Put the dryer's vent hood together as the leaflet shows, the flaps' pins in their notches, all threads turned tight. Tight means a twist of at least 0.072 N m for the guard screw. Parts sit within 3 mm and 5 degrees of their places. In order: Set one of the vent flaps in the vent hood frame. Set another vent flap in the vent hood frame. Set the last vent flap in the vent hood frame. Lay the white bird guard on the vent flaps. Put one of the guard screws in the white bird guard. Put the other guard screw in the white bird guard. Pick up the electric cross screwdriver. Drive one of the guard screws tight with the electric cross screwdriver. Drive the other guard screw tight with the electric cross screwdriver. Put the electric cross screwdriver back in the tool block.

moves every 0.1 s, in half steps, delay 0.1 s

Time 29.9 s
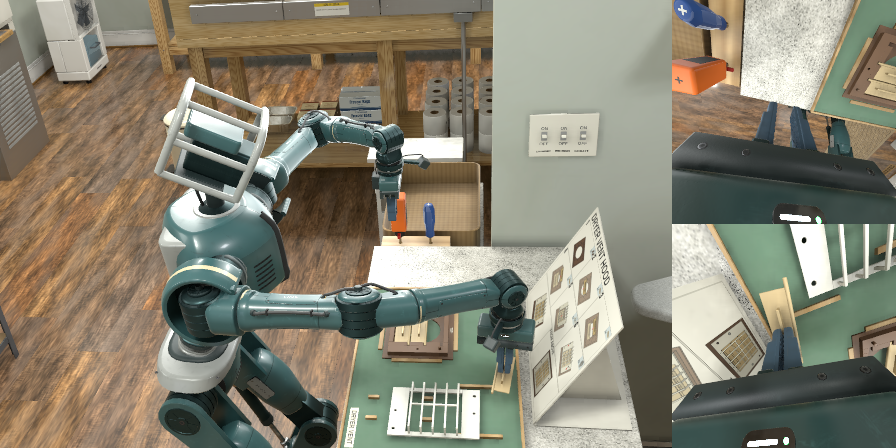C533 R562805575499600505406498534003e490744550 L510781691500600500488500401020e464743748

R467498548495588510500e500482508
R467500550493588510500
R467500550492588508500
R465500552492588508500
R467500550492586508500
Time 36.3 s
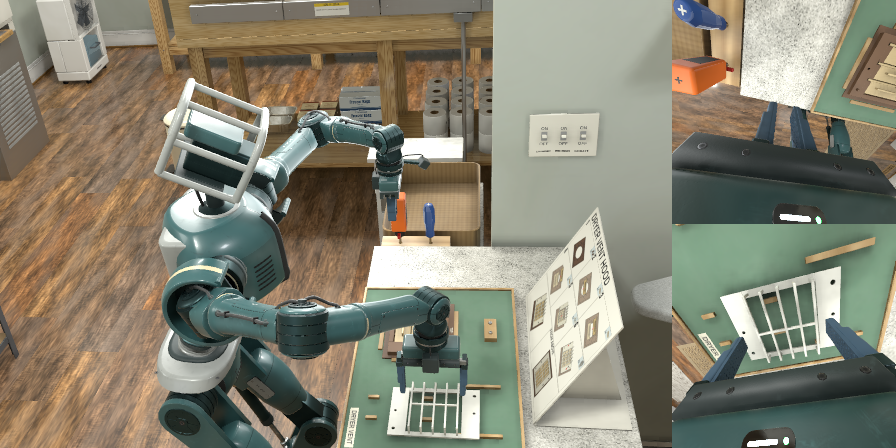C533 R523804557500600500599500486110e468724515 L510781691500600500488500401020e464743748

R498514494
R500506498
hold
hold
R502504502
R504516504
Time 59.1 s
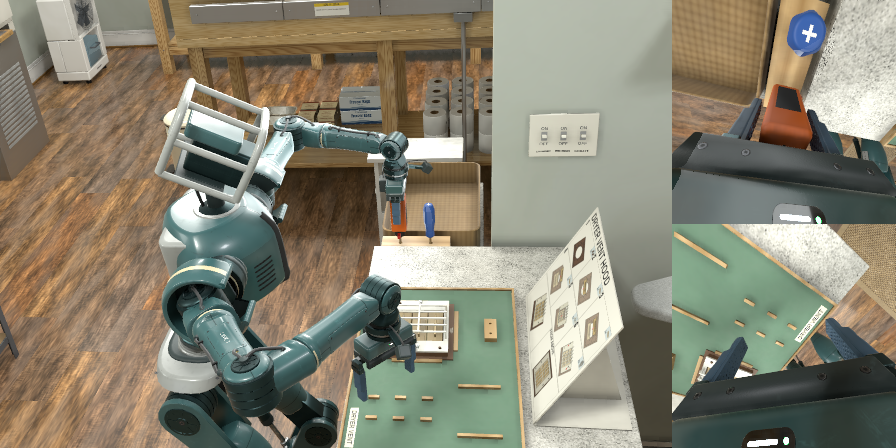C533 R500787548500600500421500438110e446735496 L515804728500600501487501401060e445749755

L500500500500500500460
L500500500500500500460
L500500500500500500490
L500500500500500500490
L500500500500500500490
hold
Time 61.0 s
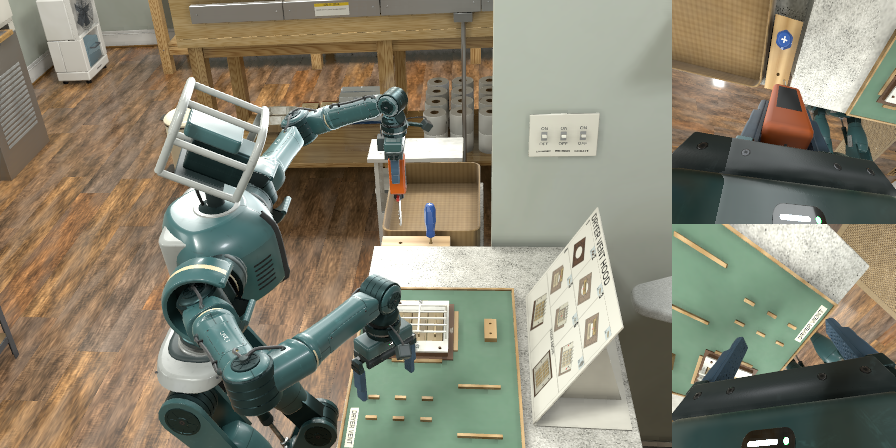C533 R500788548500600500421500438110e446735496 L516768719500600502487502401042e457742751

L513496376498500500500
L513500376
L513500376
L513500376e573478444
L512498378e569474438
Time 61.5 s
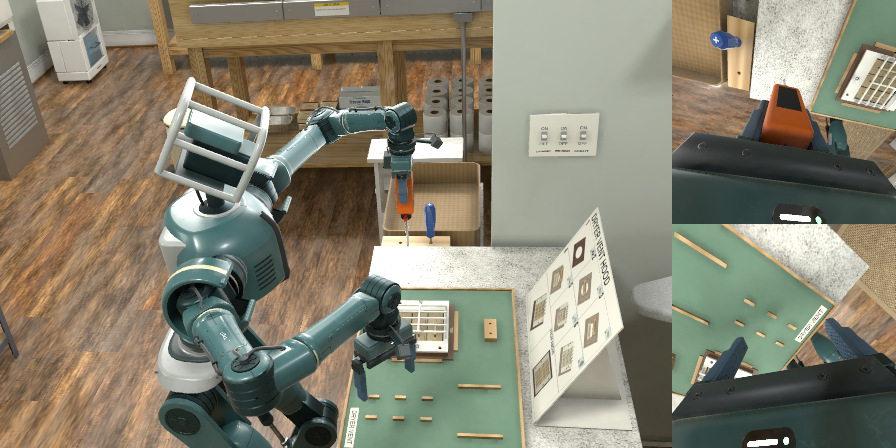C533 R500787548500600500421500438110e446735496 L519768686500600501487501401042e477737739

L512498378
L512498378
L510500380
L510502392498498498500
L509506412
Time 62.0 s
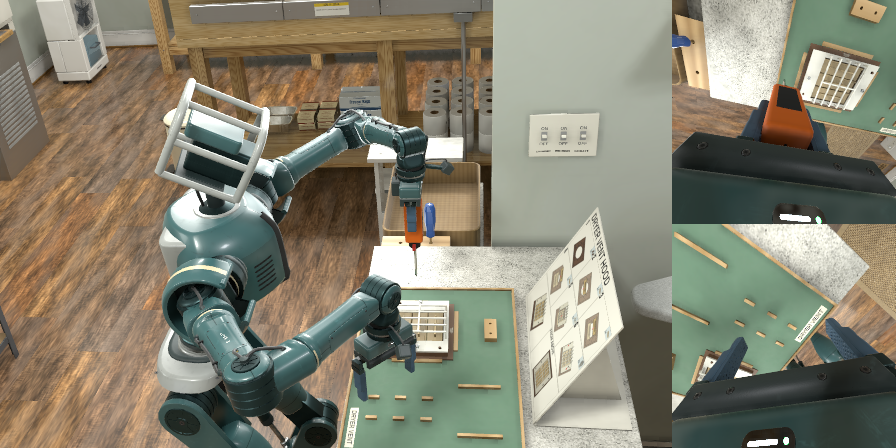C533 R500787548500600500421500438110e446735496 L522768653500600501487501401042e494733717

L507512444498500500500
L503518472
L500514492e500498500
L500506500e498496504
L500500502
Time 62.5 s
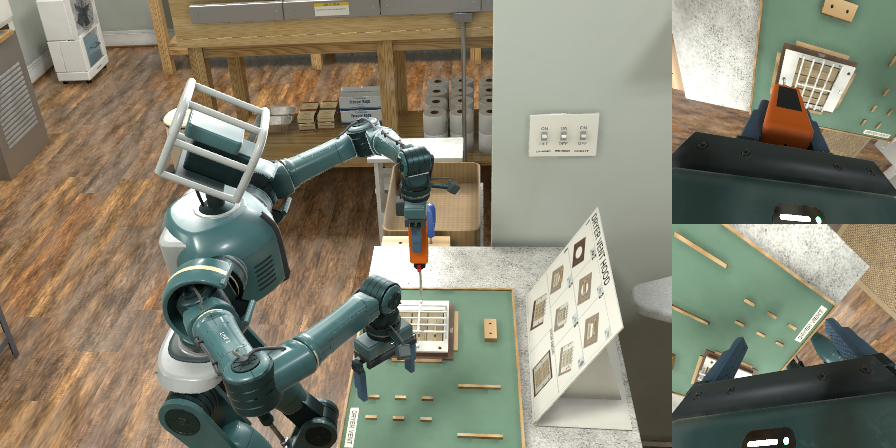C533 R500787549500600500421500438110e446735496 L523772643500600500488500401042e497733712

hold
L500498500
hold
L500498500
L498504502
L496510502
L498512502500502500500
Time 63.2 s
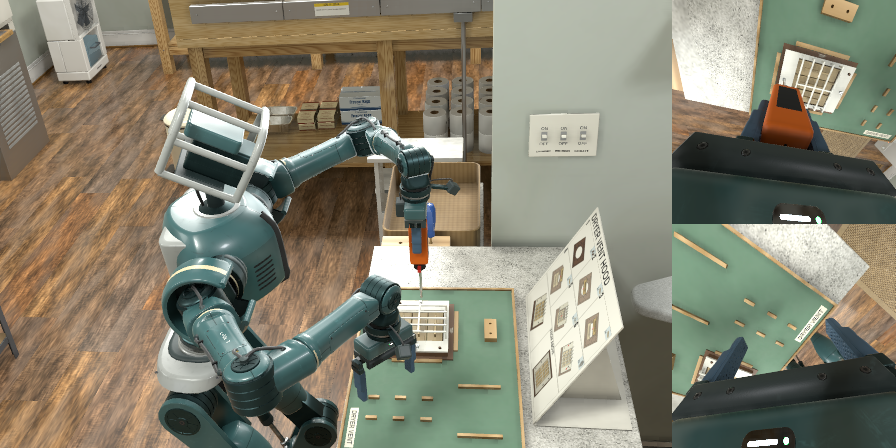C533 R500787548500600500421500438110e446735496 L523772643500600500488500401042e497734712

L500512500
L500512500
L500512500500502498500
L500516500
L502518500500502500500
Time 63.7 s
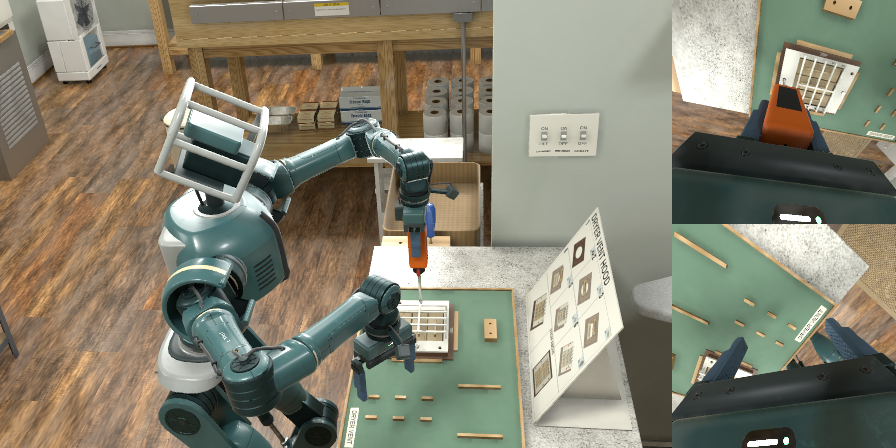C533 R500787548500600500421500438110e446735496 L522775643500600500486500401042e497735713

hold
hold
L502520500500502500500
hold
L502518500500502500500
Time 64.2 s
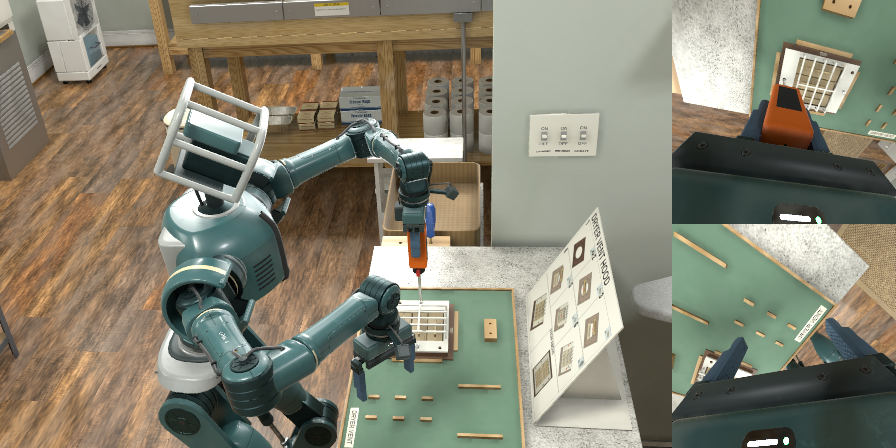C533 R500787548500600500421500438110e446735496 L522775643500600500485500401042e497735712

hold
L502518500500502500500
hold
L502518500500502500500
hold
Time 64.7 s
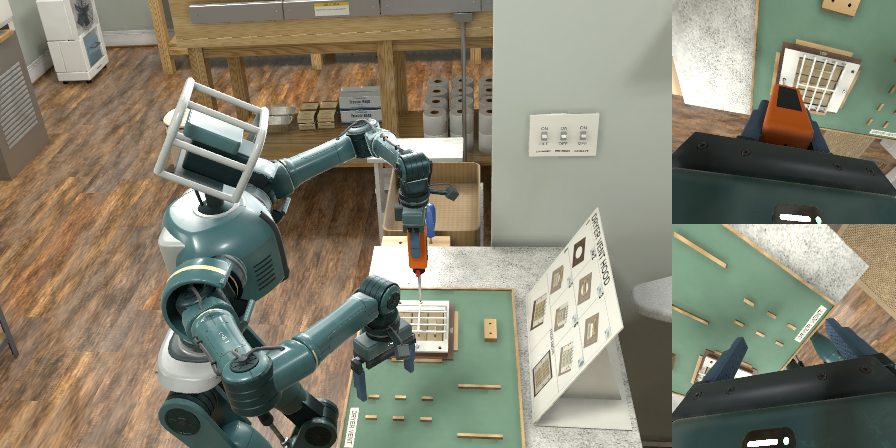C533 R500787548500600500421500438110e446735496 L522775643500600500484500401042e497735712

L502518500
L502520500500502500500
hold
L502518500500502500500
hold
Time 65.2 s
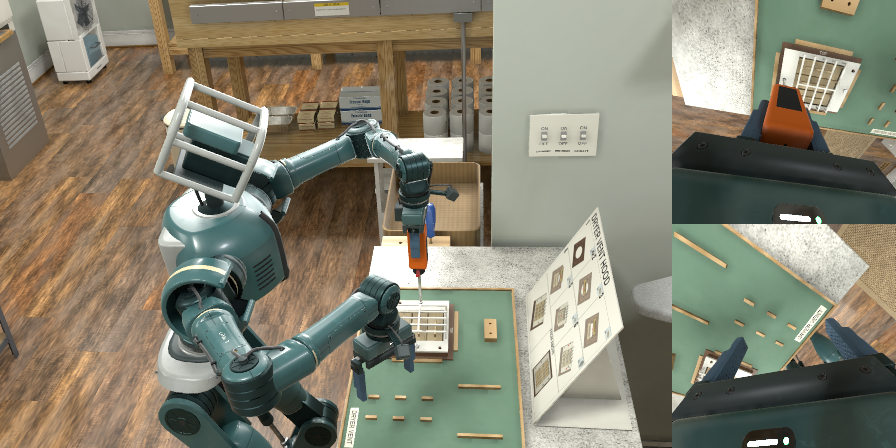C533 R500787548501600500421500438110e446735496 L522775643500600500483500402042e497736712

L500518502500502500500
hold
L502520500500502500500
hold
L502518500500502500500
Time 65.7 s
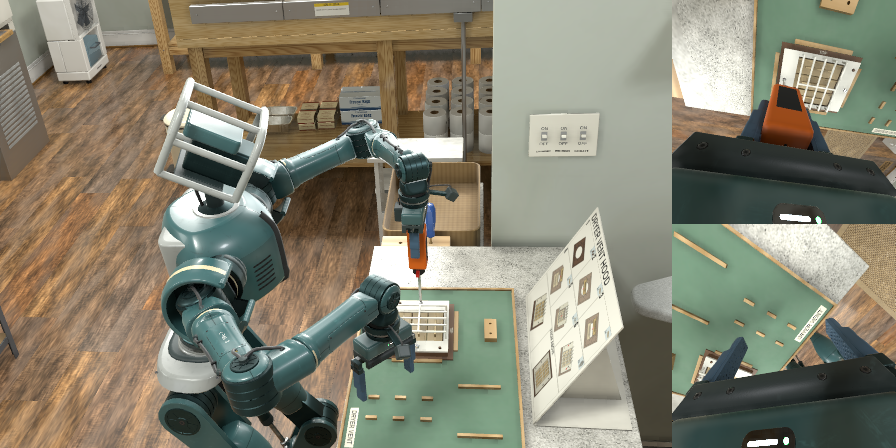C533 R500787548500600500421500438110e446735496 L522776643500600500481500402042e497736713

hold
L502520500500502500500
hold
hold
L502500500500500500500
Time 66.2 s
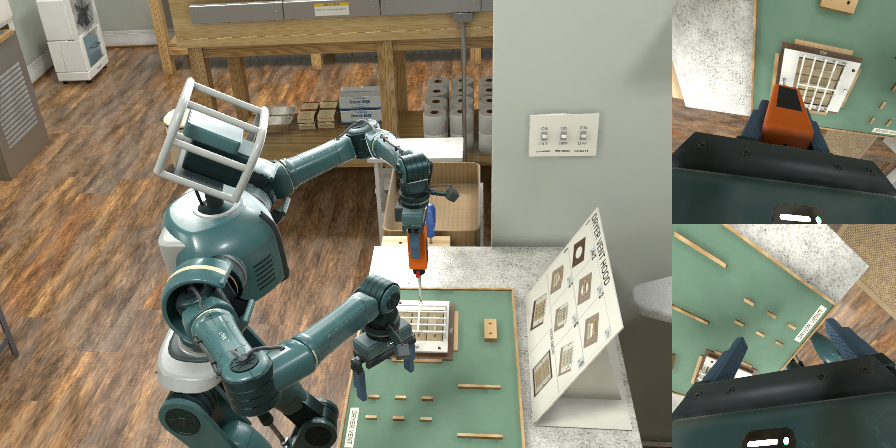C533 R500787548500600500421500438110e446735496 L522776643500600500482500402042e497736713

hold
hold
hold
hold
L500500498500494500500
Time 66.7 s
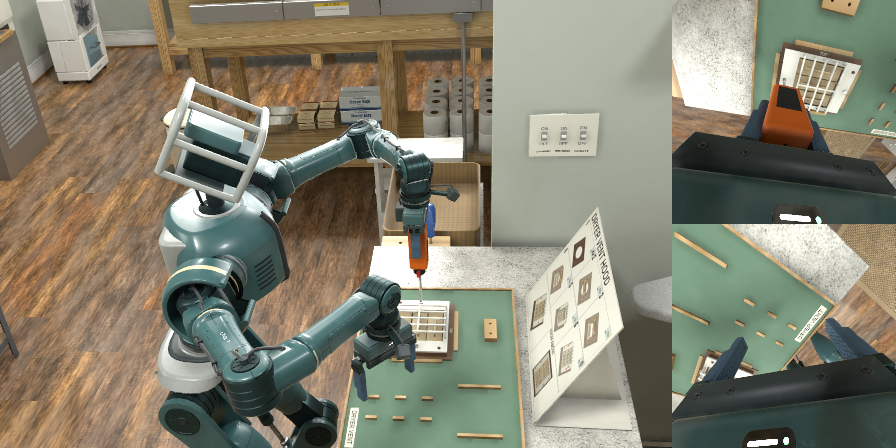C533 R500787548500600500421500438110e446735496 L522776643500600500483500402042e497736713

L500498500500486500500
L500494500500488500500
L500486500
L500468500
L498454492
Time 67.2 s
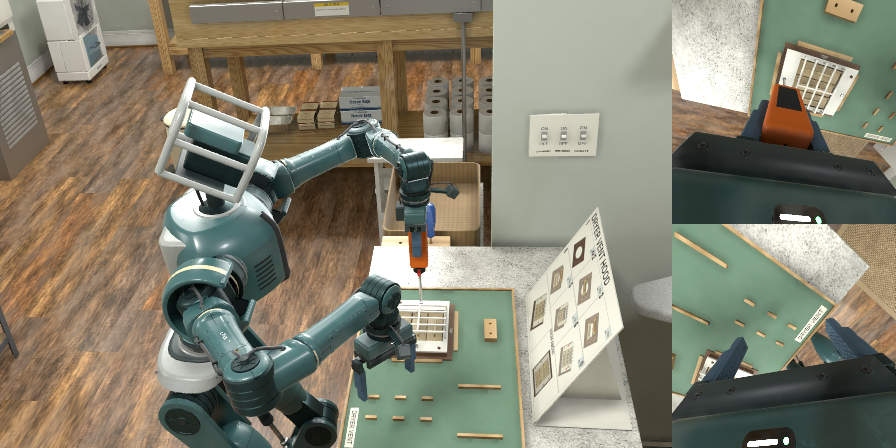C533 R500787548500600500421500438110e446735496 L522773643500600500489500401042e497734712

L496452462
L492458425e515458437
L489474401e516454417
L486490391500502498500e515466409
L486498387e513482403
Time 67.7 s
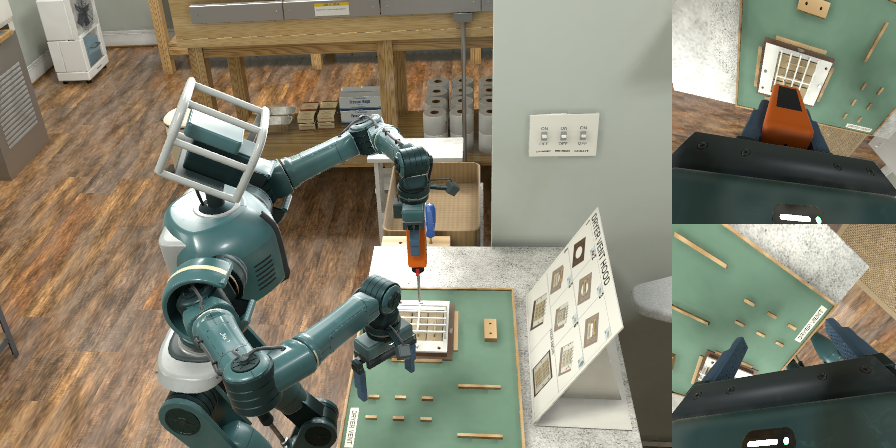C533 R500787548500600500421500438110e446735496 L520764627500600501489501401042e500727700

L488502391498502500500e509490402
L489514411
L491528437
L498532468
L499528490
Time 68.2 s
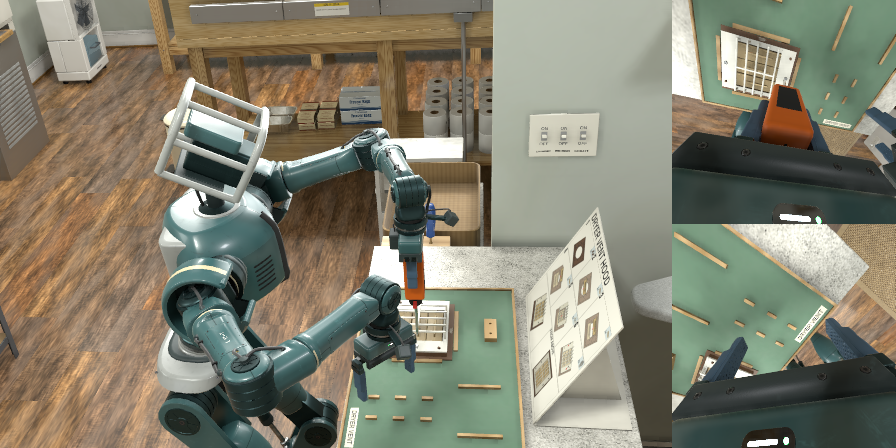C533 R500787548500600500421500438110e446735496 L517769603500600500488500401042e502726676

L500516500
L500506502
hold
L500500500
hold
hold
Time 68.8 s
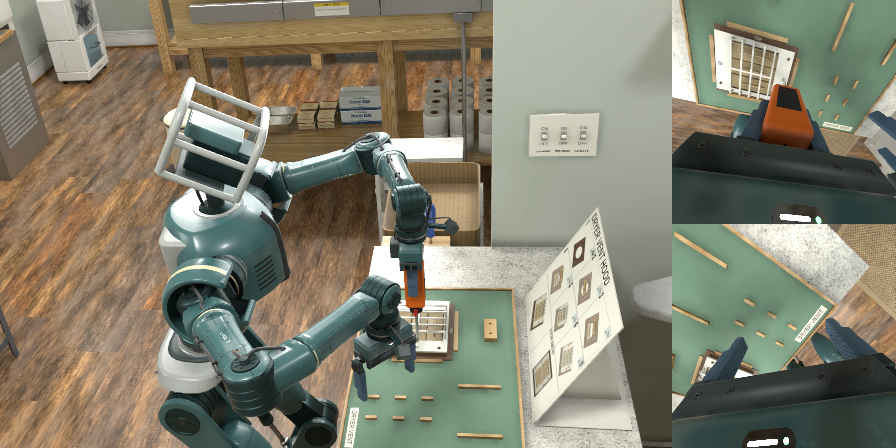C533 R500787548500600500421500438110e446735496 L518772603500600500488500401042e503728676

hold
L496504502
L494510504500502500500
L496512502
L498512500
L500512500
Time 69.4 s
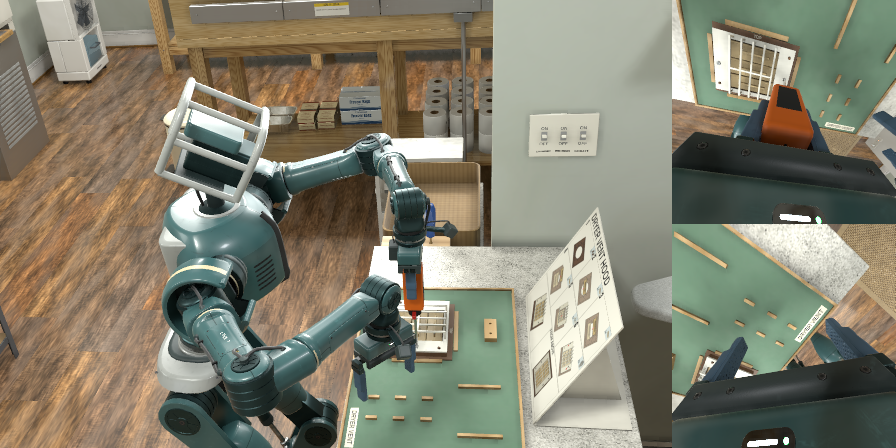C533 R500787548500600500421500438110e446735496 L517774603500600500487500401042e503729677

L500514500500502498500
L500516500
L502518500500502500500
hold
L502520500
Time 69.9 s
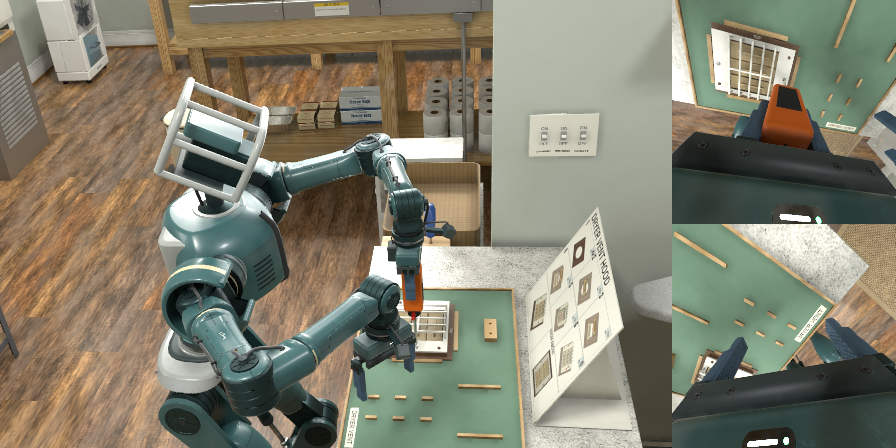C533 R500787549500600500421500438110e446735496 L516775603500600500486500401042e503729677

L502520500500502500500
hold
hold
L502518500500502500500
hold
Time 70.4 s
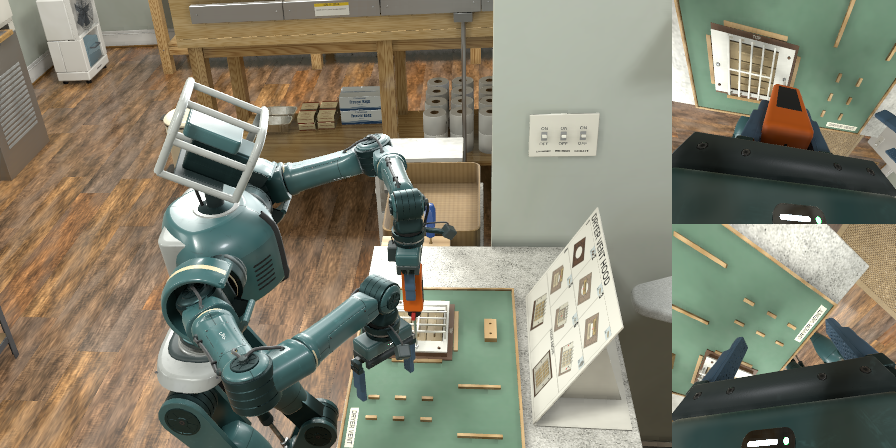C533 R500787548500600500421500438110e446735496 L516775603500600500484500401042e503729677

L502518500500502500500
hold
L502520498500502500500
hold
L502518500500502500500
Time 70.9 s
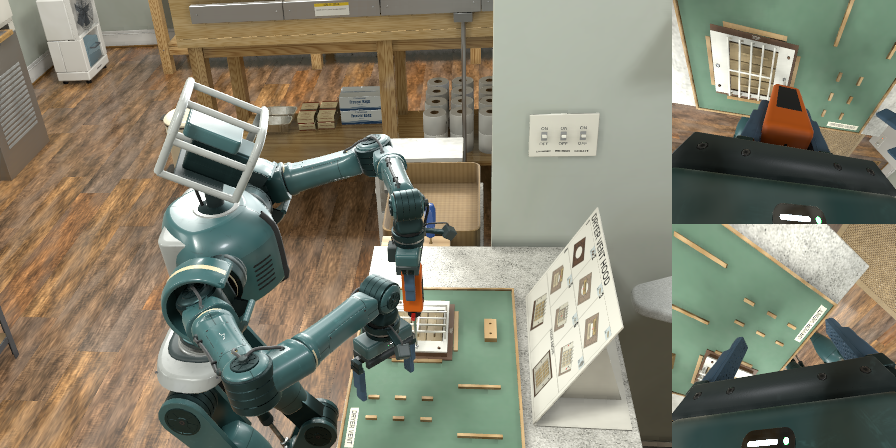C533 R500787549500600500421500438110e446735496 L516775603500600500483500401042e503729677

L502518500
L502518500500502500500
L502520498
L502520498500502500500
hold
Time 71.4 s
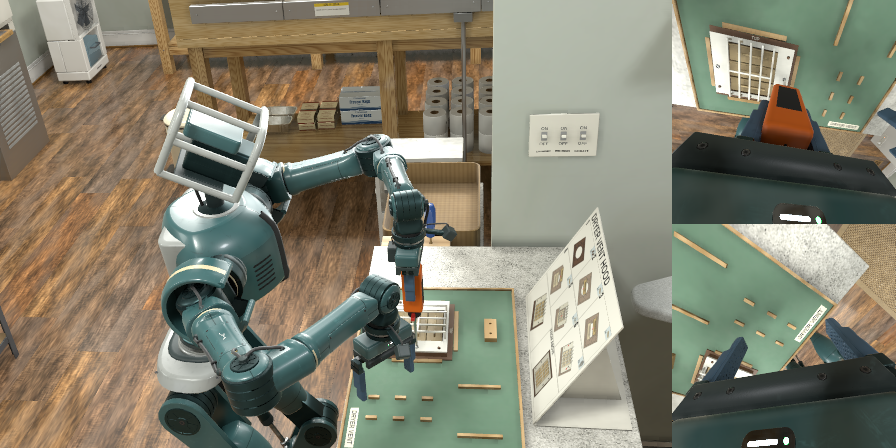C533 R500787549500600500421500438110e446735496 L516775603500600500482500402042e503730677

L502518500500502500500
L502518500
L502520500500502500500
hold
L502518500500502500500
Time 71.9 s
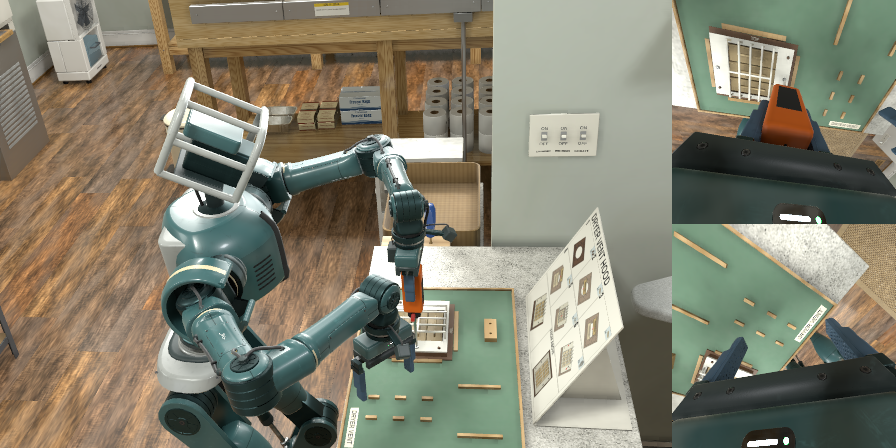C533 R500787549500600500421500438110e446735496 L516775603501600500481500402042e503730677

L502520500
hold
L502518498502504500500
L502500500500502500500
hold
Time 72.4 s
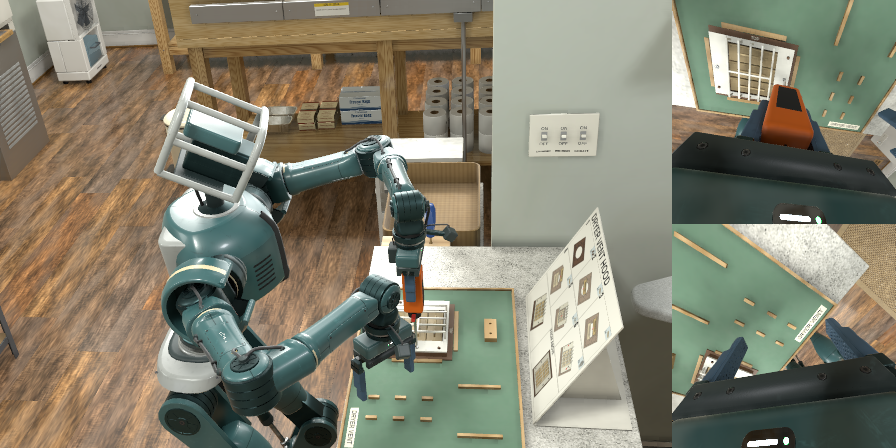C533 R500787548500600500421500438110e446735496 L517776603500600499483499402042e504730677

hold
hold
hold
L500500498500492498500
L500498498500482498500
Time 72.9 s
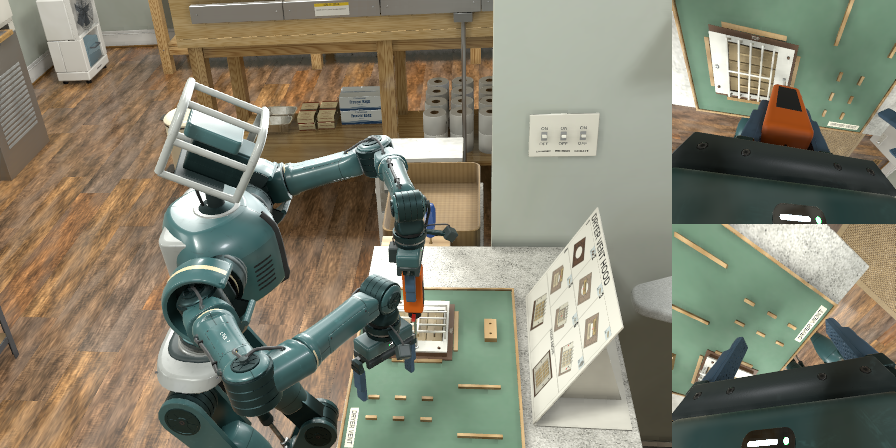C533 R500787548500600500421500438110e446735496 L517776603500600499485499401042e504730677

L500494500500486500500
L500486500
L500464502
L499448510
L499450548
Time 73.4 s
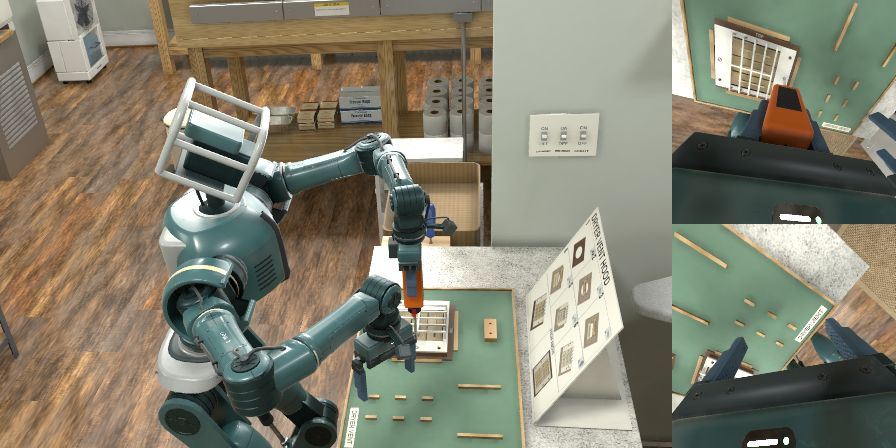C533 R500787548500600500421500438110e446735496 L517771604500600499491499400042e503728677

L497462588
L498478616e486494607
L495492624e478502615
L495500626e470510615
L495500626502502500500
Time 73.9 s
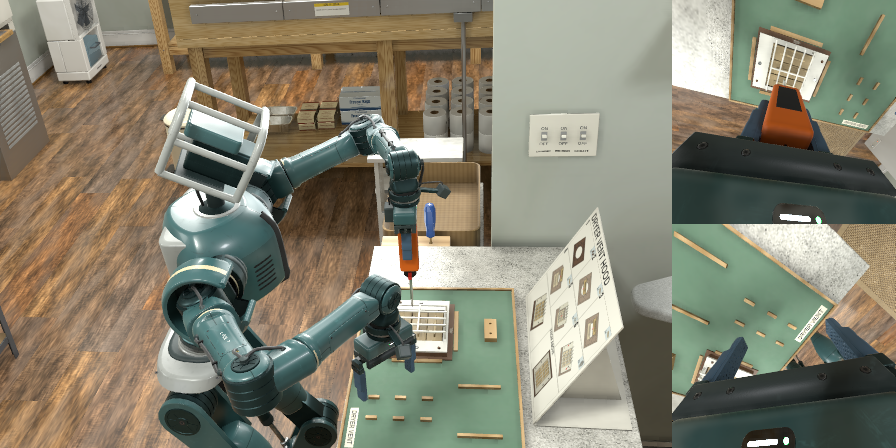C533 R500787548500600500421500438110e446735496 L516765630500600499491499400042e500726699

L495498626
L495498626
L495500626
L495500628
L495498626500502500500e428520580
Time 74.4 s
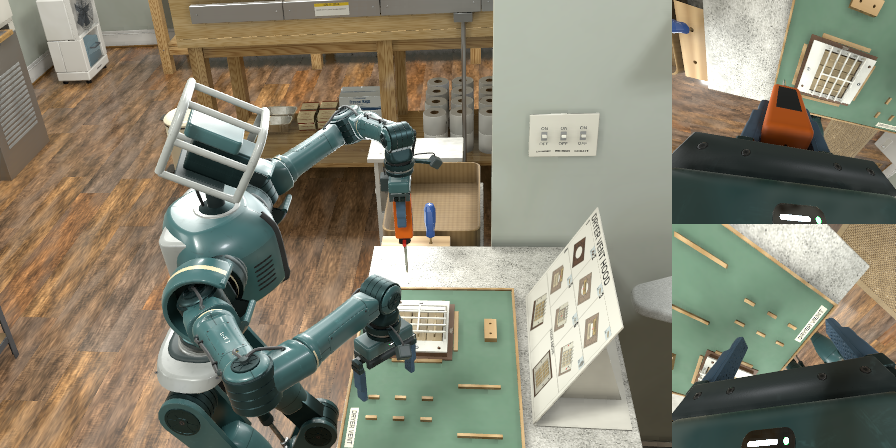C533 R500787548500600500421500438110e446735496 L515765663501600499490499401042e487732727

L497498626e424518572
L497498626502502500500e425520562
L497500624e427522552
L495500624e430524544
L495498626e430520538
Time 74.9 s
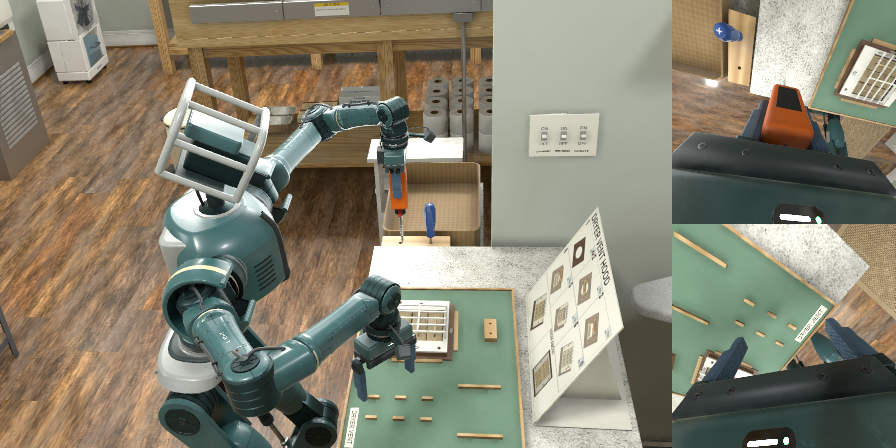C533 R500787548500600500421500438110e446735496 L515765697501600500489500401042e467738746

L495498628
L498504620
L499526594502502500500
L499550562
L498562530
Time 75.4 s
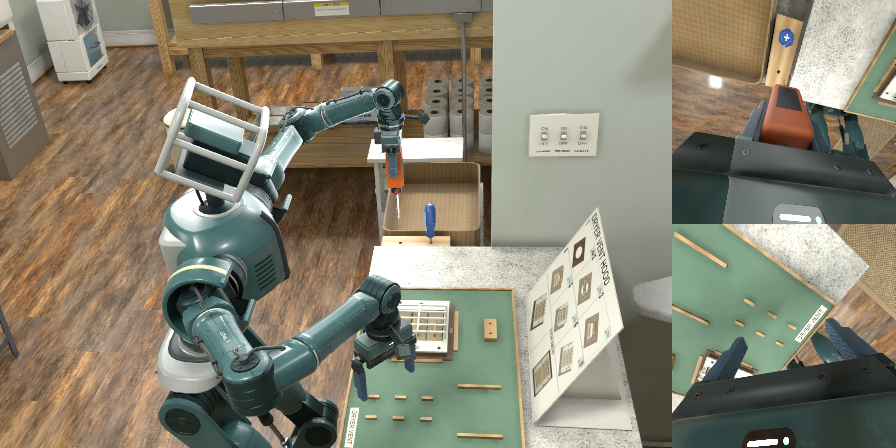C533 R500787549500600500421500438110e446735496 L514770727500600500488500401042e449744754

L500562508
L500550500
L500536498
L500516500
L500504500
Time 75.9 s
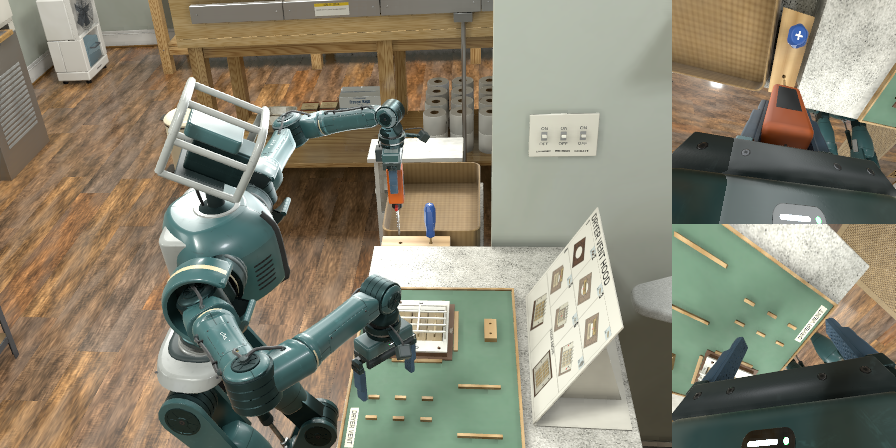C533 R500787548500600500421500438110e446735496 L514782728500600500488500401042e446746755

hold
hold
L502514500
L502530500
L500546502
L500554502
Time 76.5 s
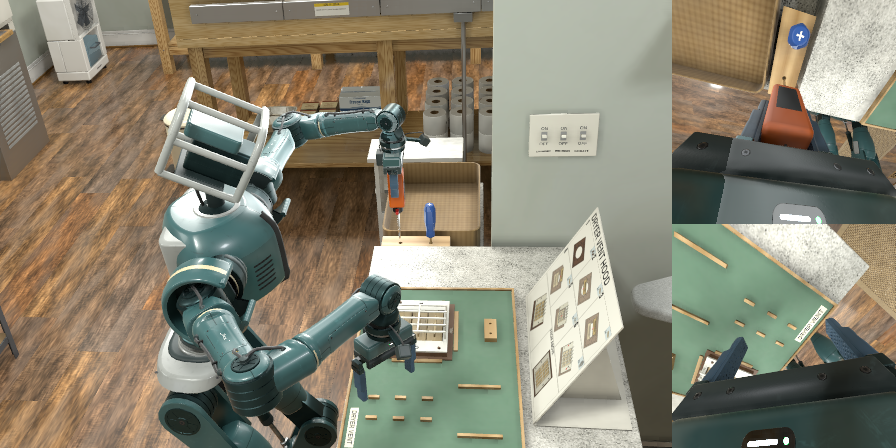C533 R500787548500600500421500438110e446735496 L514787728500600500488500401042e445747755

L500562500
L500566500
L498552500
L498532500
L498514500
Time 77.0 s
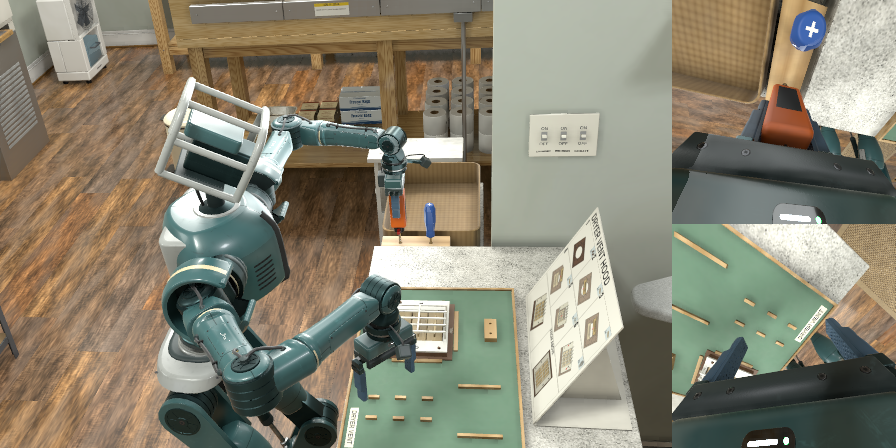C533 R500787549500600500421500438110e446735496 L514803729501600500488500401042e443748755

L498502500500500502500
hold
hold
L498498500500500502522
hold
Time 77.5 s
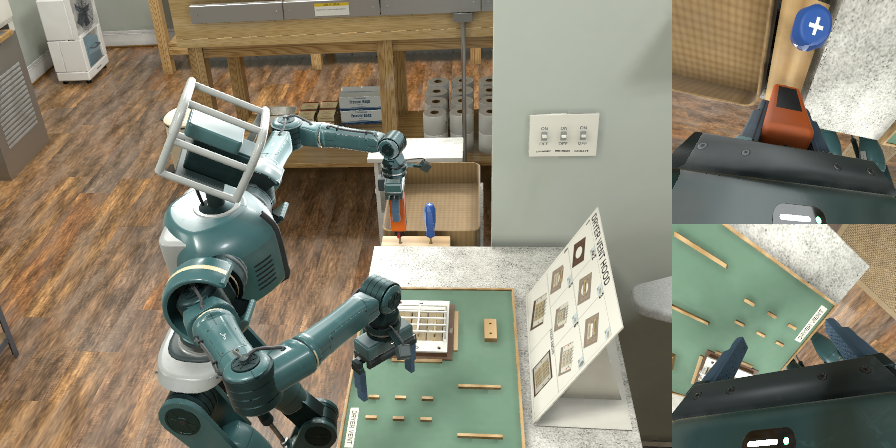C533 R500787548500600500421500438110e446735496 L514804729501600500488500401042e443748755

hold
hold
hold
hold
L500490500500500500503
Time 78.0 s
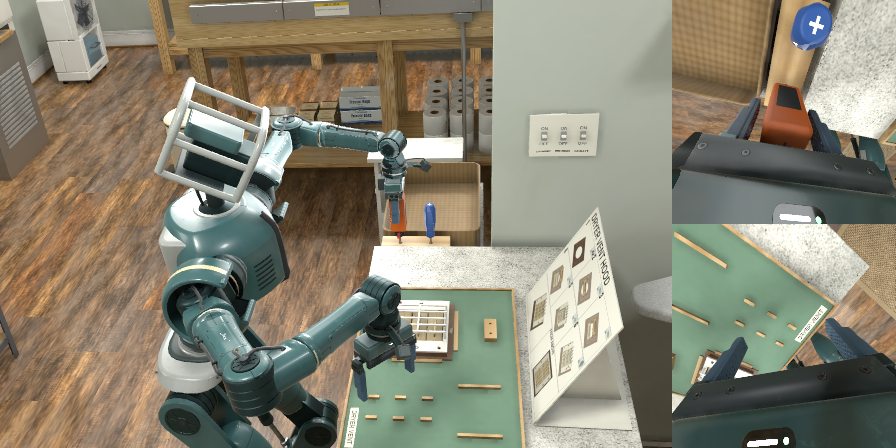C533 R500787548500600500421500438110e446735496 L514804729500600500488500401064e444748755

L502472500
L502446498500500500507
L502420498
L502414500500500500504
L502424500
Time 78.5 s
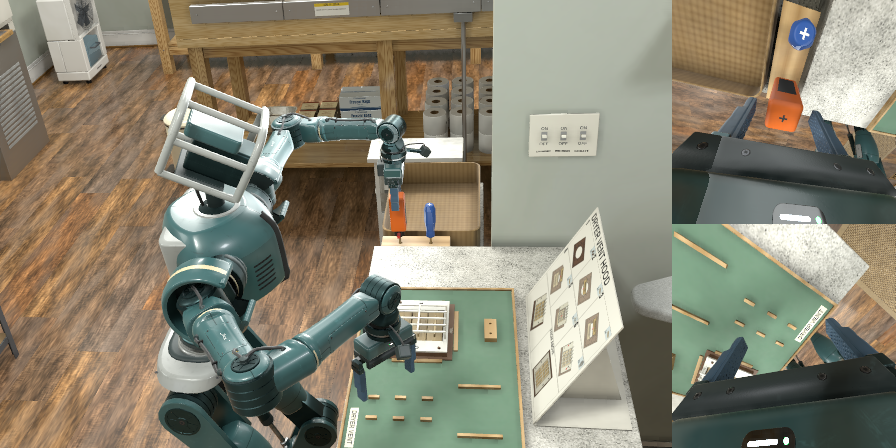C533 R500787548500600500421500438110e446735496 L514788728500600500488500401078e445747755

L500444500
L500462500
L500480500
L500492500
L500498500500500500503
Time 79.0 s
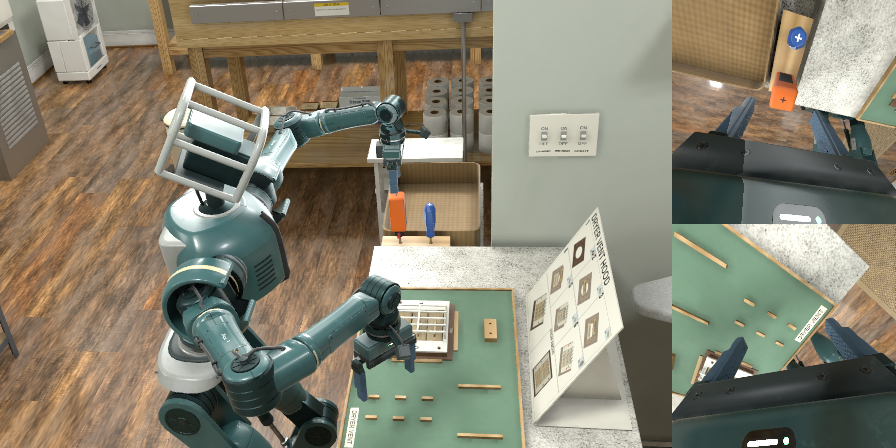C533 R500787548500600500421500438110e446735496 L514779729500600500488500401078e447746755

hold
hold
hold
L500502500500500500503
hold
hold
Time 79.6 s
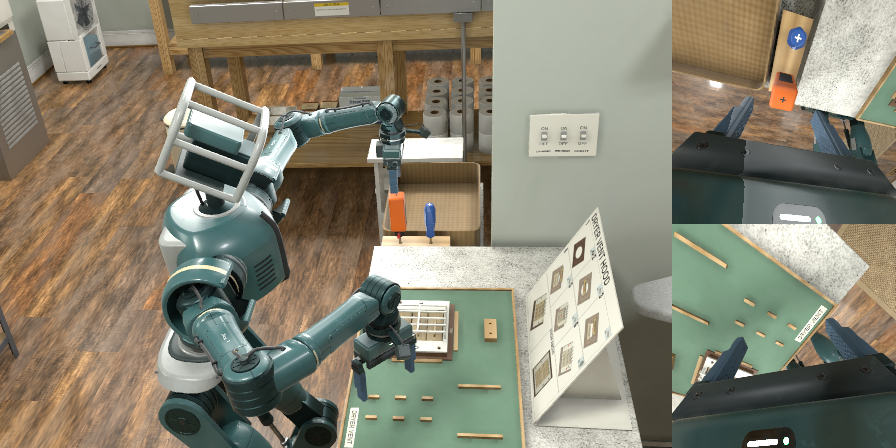C533 R500787548500600500421500438110e446735496 L514779729500600500488500401081e447746755

hold
hold
hold
hold
hold
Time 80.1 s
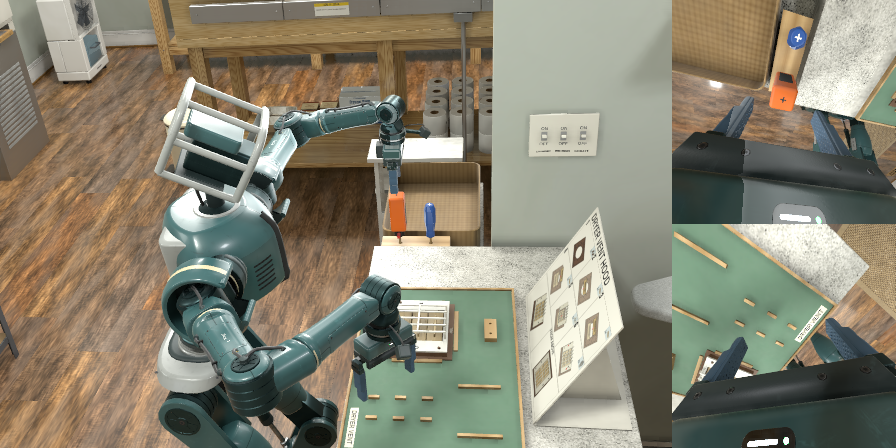C533 R500787548500600500421500438110e446735496 L514779729500600500488500401081e447746755

hold
hold
hold
hold
hold
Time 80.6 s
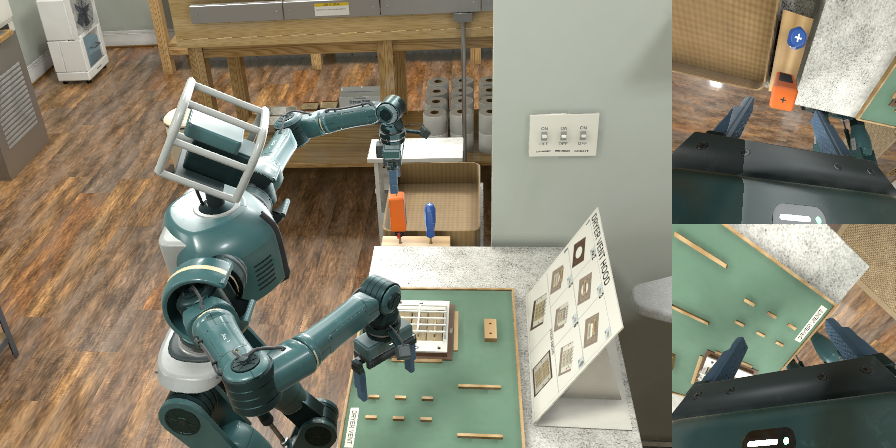C533 R500787548500600500421500438110e446735496 L514779729500600500488500401081e447746755

done
